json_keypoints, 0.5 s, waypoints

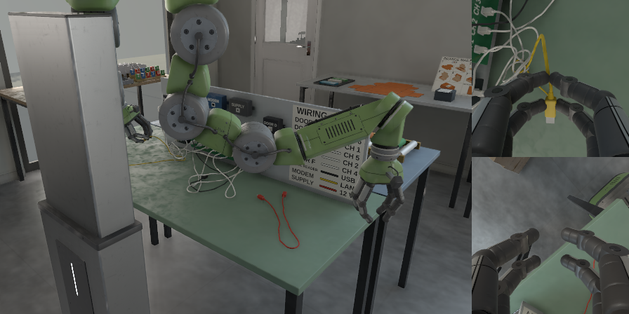R 353 -502 186, 0 0 -100, -72 70 0, 24, tips 19 -20 147, 18 20 147, -18 20 147, -18 -20 147. L 417 499 138, 38 -41 -83, -92 -15 -35, 0, tips 18 5 145, 18 -8 146, -18 -11 144, -18 12 145. Base. Camera -490 -784 665, 70 61 -37, 65 -76 0
{"right": {"points": [352.6, -502.3, 306.0, 368.8, -517.7, 186.1, 337.2, -487.1, 186.0], "thumb": [18.8, -19.8, 146.7], "index": [18.4, 20.1, 146.8], "middle": [-18.4, 20.3, 146.6], "ring": [-18.4, -20.3, 146.6]}, "left": {"points": [371.3, 547.9, 238.0, 407.8, 497.5, 134.9, 426.3, 500.5, 141.9], "thumb": [18.1, 5.3, 144.8], "index": [18.4, -8.5, 145.9], "middle": [-18.4, -11.0, 143.8], "ring": [-18.4, 12.4, 145.2]}, "base": [0.0, 0.0, 0.000]}

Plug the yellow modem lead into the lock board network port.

{"right": {"points": [352.5, -502.7, 305.8, 368.8, -518.2, 185.9, 337.2, -487.5, 185.7], "thumb": [18.9, -19.1, 146.4], "index": [18.4, 20.7, 146.8], "middle": [-18.4, 20.6, 146.4], "ring": [-18.4, -20.5, 146.5]}, "left": {"points": [471.4, 448.9, 269.3, 458.5, 417.6, 153.7, 471.2, 402.8, 158.0], "thumb": [18.3, -23.7, 124.3], "index": [18.4, 35.3, 111.4], "middle": [-18.4, 29.0, 115.5], "ring": [-18.4, -30.6, 114.3]}}
